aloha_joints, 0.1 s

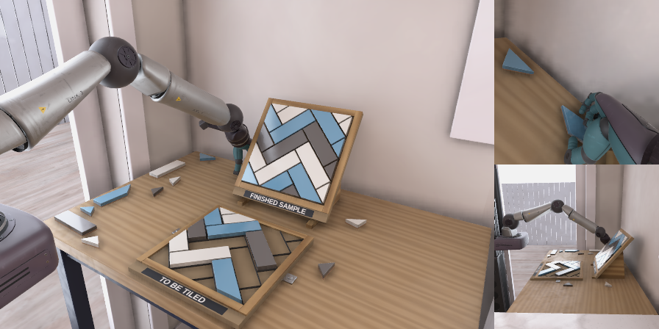R joints 4 73 -19 50 46 26 -36, 794 -123 6, 0 0 -100, 100 -6 0, 30, tips 16 16 107, 16 78 108, 6 44 74, -10 40 66, -21 39 60. Torso joints 734. Base. Camera -192 -581 501, 84 38 -40, 41 -91 0
[0.070, 1.278, -0.336, 0.866, 0.797, 0.455, -0.627, 0.31, 0.016, 0.016, 0.107, 0.016, 0.078, 0.108, 0.006, 0.044, 0.074, -0.010, 0.040, 0.066, -0.021, 0.039, 0.060, 0.734, 0.000, 0.000, 0.000]

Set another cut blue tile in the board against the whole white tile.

[0.070, 1.279, -0.336, 0.866, 0.797, 0.454, -0.628, 0.29, 0.016, 0.019, 0.107, 0.016, 0.076, 0.108, 0.006, 0.044, 0.074, -0.010, 0.040, 0.066, -0.021, 0.039, 0.060, 0.734, 0.000, 0.000, 0.000]
